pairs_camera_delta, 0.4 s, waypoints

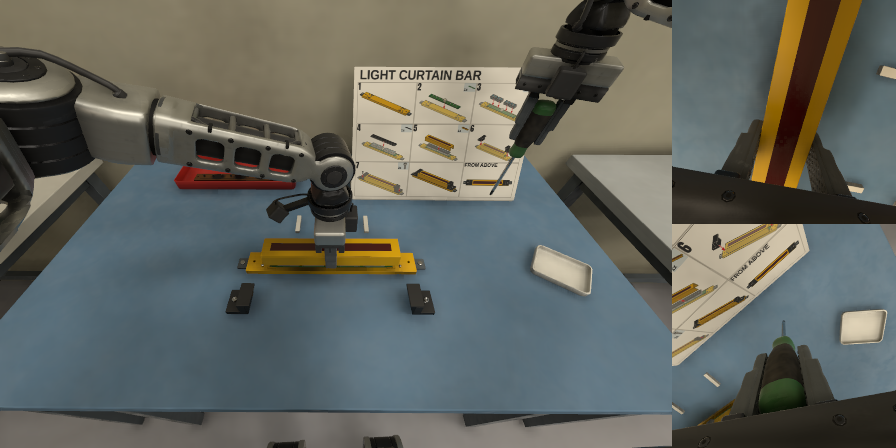R 341 -160 458, 0 66 75, 89 34 -29, 29. L -9 54 507, 0 66 75, 0 -75 66, 43. Base. Head -2 49. Camera 465, 0 -66 -75

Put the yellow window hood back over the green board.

R: position x=+0 y=+1 z=-1 grip=-10 | L: position x=+0 y=+6 z=+7 rotation rx=+0.2 ry=+0.4 rz=+0.5 grip=-10 | base forward=+0 left=+0 turn_left=+0.0
